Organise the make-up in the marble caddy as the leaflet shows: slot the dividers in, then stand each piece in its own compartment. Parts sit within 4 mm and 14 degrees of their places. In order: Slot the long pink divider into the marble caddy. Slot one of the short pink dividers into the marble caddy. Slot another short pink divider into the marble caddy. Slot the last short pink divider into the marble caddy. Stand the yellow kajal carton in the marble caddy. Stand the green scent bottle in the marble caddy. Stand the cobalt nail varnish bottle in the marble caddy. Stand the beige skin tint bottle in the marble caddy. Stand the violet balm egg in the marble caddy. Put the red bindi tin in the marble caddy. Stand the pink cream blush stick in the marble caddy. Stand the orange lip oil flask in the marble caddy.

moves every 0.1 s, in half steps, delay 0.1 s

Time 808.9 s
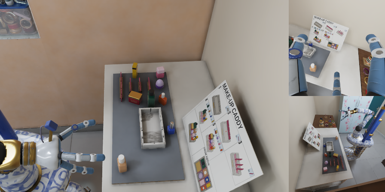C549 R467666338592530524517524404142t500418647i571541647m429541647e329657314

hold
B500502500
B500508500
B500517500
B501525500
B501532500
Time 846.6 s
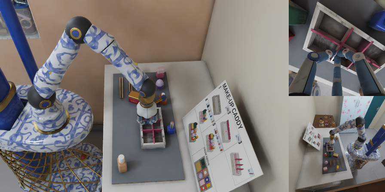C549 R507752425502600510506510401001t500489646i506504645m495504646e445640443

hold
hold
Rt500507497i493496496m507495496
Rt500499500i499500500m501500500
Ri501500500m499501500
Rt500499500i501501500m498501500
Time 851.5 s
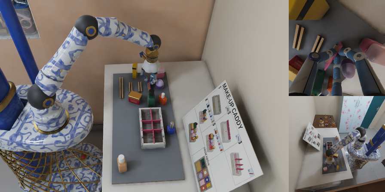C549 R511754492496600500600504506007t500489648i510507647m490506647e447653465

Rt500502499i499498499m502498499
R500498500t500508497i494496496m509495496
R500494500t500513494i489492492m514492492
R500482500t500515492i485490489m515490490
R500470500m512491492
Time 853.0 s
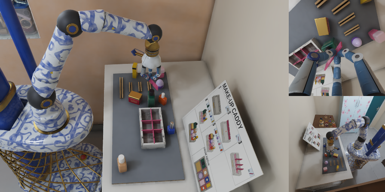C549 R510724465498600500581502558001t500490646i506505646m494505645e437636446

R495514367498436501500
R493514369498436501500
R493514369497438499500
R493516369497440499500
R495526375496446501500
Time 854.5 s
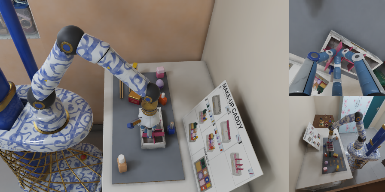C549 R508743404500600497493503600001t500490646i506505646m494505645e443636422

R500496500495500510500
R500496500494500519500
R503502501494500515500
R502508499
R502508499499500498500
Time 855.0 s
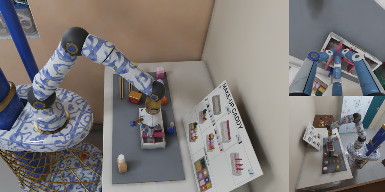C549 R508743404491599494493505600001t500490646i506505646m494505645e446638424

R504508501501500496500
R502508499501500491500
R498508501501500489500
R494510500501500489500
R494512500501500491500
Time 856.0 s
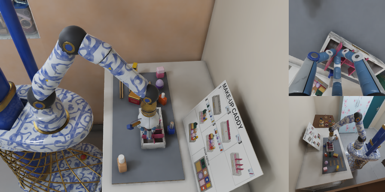C549 R508747404500600494493506600001t500490646i506505646m494505645e444637423

R501514497
R501520497
R500518500
R498516501
R500512500500498500500
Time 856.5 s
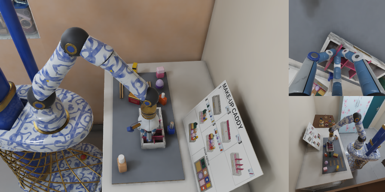C549 R508751403501600495493505600001t500490646i506505646m494505645e446638423

hold
R500502500
hold
hold
Rt500506497i493495495m506495496
R500500500500502500500t500501500i500500501m501500500
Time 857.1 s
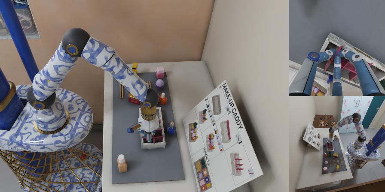C549 R508752403501600495493505600001t500490646i506505646m494505645e447638423

Rt500499500i501501500m499500500
Rt500499500i501501500m499501500
Rt500498499i502501499m498501499
R499496503t500498500i503501500m498501500
R499480503t500497499i505502500m497501500
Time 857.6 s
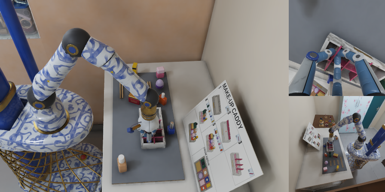C549 R508752404500600495493505600005t500487646i507506645m492506645e447638423

R499460504
R499444515503500497500t500499500i504502501m498501501
R498438537504502492500i503501501m497501501
R492446570506504479500t500500501
R487458599510506467500m497500501
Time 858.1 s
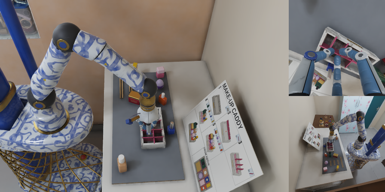C549 R508740409505600497495504600013t500485646i512508646m489508646e440634424

R485470617514508455500i501500500m498500501
R485478622518508447500
R483482622520508449500
R481482623523506456500
R481482623524506473500
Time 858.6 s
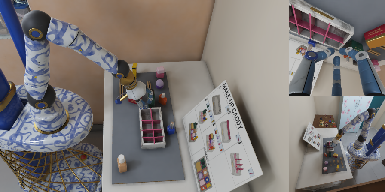C549 R505734439545589508501491600015t500485647i513508646m486508647e417625427

R481482623526506489500
R479482623525504512500
R477480624523502530500
R476480622519500544500
R476482622519500549500
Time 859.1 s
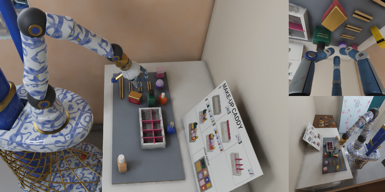C549 R499729471541588523507472596015t500485647i513508646m486508647e413625430

R478484620516500547500e552518541
R477488613514500540500e549522545
R479498600512500530500
R484506582508500518500
R490518556506500511500
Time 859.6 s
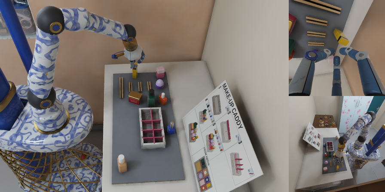C549 R492727501509594533519466592015t500485647i513508646m486508647e425630441

R493524534506500504500
R496518514
hold
hold
hold
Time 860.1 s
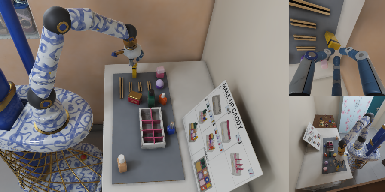C549 R490730505508593535520464591015t500485647i513508646m486508647e428631443

Rt500494500i505502500m496503500
R500502500501502502500t500490500i509505500m491505500
R500514500m492505500
R500530500500500500500
R498540501
R498540501
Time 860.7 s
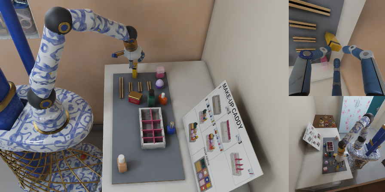C549 R490733505507593536521464591034t500475647i522512646m479512647e429632444

R497532499
R500522500
R500512500
hold
R499500498
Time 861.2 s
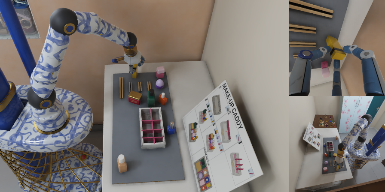C549 R490741506507593536521464591035t500475647i522513646m478513647e433634445

hold
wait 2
Rt500506500i496498500m505497500
hold
Rt500506500i496498500m505497500
Rt500506500i496498500m505497500
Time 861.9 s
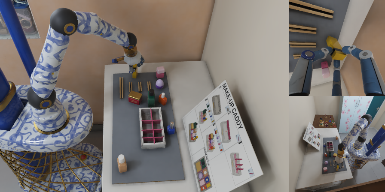C549 R490741505507593536521464591027t500480647i519511646m482511647e432634445

Rt500506500i496498500m505497500
Rt500501500i498499500m501499500
Rt500503498i496497498m505497497
Rt500506496i491495495m510494494
R500498500t500509495i489493494m513493493
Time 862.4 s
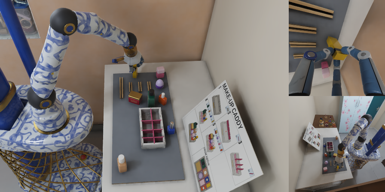C549 R490741505507593536521464591020t500483647i517510646m484509647e432634445

R500494500m511494494
R500482500498502501500i490495495
R501470496498506501500t500507497
R502448489499510503500i489495495m511495495
R507430477499514503500
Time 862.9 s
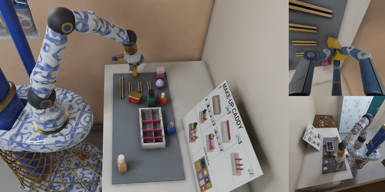C549 R490736505508594534523465591019t500484646i517509646m485508646e431633445

R513418451497522503500
R519418426495528504500
R526428402495532504500
R529442388493536504500
R531458380493540504500
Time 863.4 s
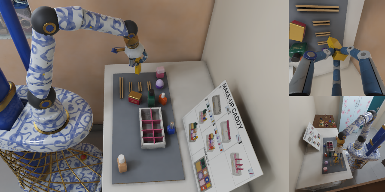C549 R495717488513595529544468584019t500484646i517509646m485508646e421627436

R531470375495542504500
R533480373495544504500
R533486373494546502500
R533492373496546501500
R532496371496544499500
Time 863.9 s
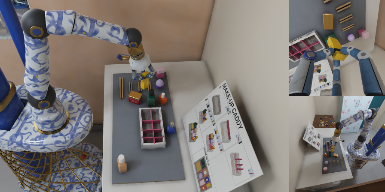C549 R504710452520596519576473559019t500484646i517509646m485508646e415625428

R534498370497544499500
R532502371497544497500
R533510373497542497500
R531520375499538496500
R529534382499534496500e541510497
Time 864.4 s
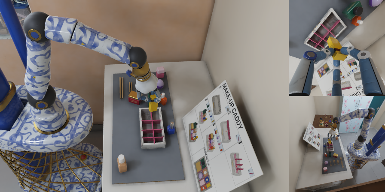C549 R513711422526596509591472530019t500484646i517509646m485508646e418626426

R526548392499532496500e546514499
R520560421499526496500
R513564447499518496500
R506554475499512496500
R503540490499508498500i489496495m512496495
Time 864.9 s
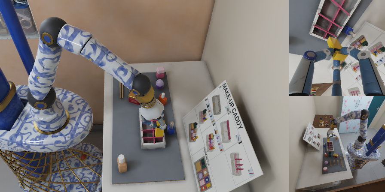C549 R518725400530595503595470508019t500484646i517509646m485508646e430629424

R499522498499504498500
hold
hold
hold
R498504501501502496500
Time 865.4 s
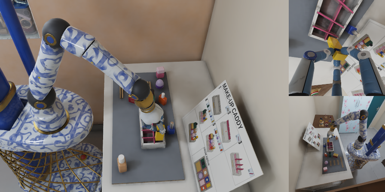C549 R518729400531595502595469506019t500484646i517510646m485509646e432630424

R494510502501506491500
R494516500501504491500
R496520499
R500526500
R501528502
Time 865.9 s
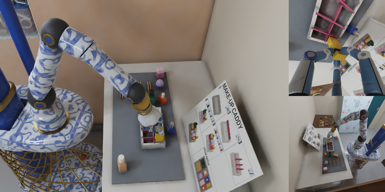C549 R517733400536593502593464504019t500484646i517510646m485509646e431630423

R500526500
R499522498
R500516500
R498510501
R500504500
